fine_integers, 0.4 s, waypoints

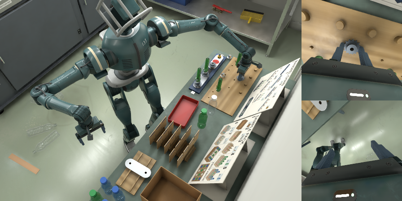R 356 -420 198, 0 0 -100, 0 -100 0, 110. L 415 607 24, 0 0 -100, 34 -94 0, 44. Base. Camera 1091 -471 1350, -52 29 -80, 55 83 -6
35580,-41960,19848,-31407,12,-3,11000,41477,60673,2409,-30912,-5499,69,4383,0,0,0

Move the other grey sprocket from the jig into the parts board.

35608,-41944,19856,-31408,10,-2,11000,40286,60005,6492,-30920,-5495,113,4394,-16,-10,-1
